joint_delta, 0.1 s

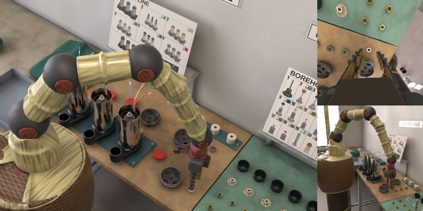R joints 45 35 40 81 1 24 23, 429 -400 82, 0 1 -100, -94 -35 0, 44. Torso joints 387. Base. Camera -481 -851 1594, 56 39 -73, 60 -80 4

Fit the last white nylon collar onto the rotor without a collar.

R500504502498502493500500
